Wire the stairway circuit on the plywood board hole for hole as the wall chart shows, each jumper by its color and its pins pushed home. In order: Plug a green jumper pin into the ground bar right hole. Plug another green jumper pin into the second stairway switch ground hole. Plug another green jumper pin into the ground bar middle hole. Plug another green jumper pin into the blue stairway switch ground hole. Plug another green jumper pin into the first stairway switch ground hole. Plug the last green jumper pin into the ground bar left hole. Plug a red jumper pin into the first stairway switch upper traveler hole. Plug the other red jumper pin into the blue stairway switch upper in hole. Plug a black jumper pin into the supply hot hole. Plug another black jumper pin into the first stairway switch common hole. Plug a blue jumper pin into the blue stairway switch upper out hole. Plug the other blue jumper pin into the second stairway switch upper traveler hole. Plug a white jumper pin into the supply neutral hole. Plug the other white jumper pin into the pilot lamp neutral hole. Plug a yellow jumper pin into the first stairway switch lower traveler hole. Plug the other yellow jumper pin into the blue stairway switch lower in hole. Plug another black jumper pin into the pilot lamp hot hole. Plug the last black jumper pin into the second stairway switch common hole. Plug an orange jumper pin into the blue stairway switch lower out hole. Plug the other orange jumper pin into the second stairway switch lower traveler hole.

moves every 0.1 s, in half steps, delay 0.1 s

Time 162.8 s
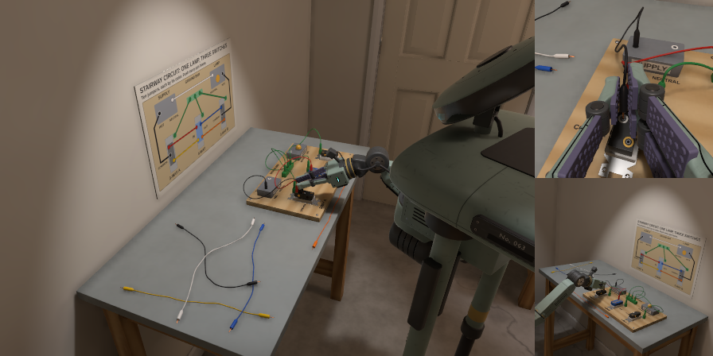C533 R527688527410542514515500599007e646715482

R504504499
R509504498
R512504499
R512504499
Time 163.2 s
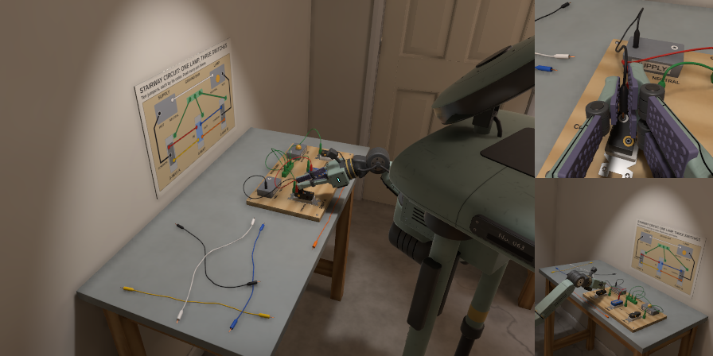C533 R527688527410540514515500599007e646716481

R513504497
R513504497
R513506497
R509510498
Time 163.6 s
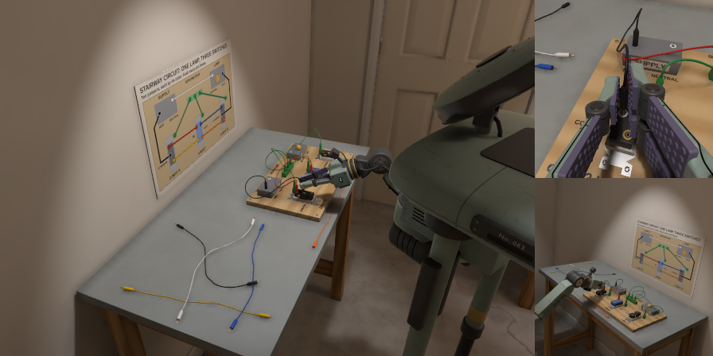C533 R529688527410541514515500599007e647716480

R506514498
R504518499
R503522498
R502524499
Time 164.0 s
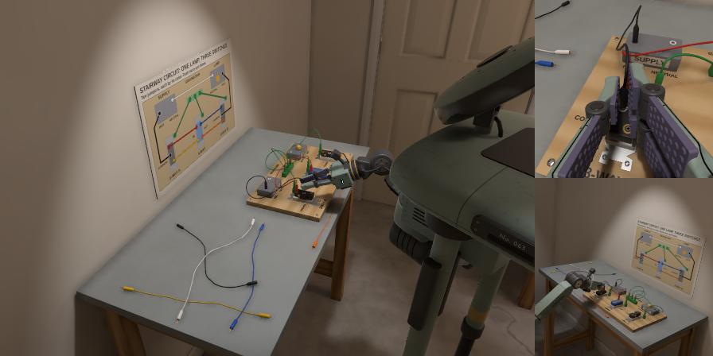C533 R530690527410540514515500599007e647718478

R498520501
R498518501
R500518500
hold
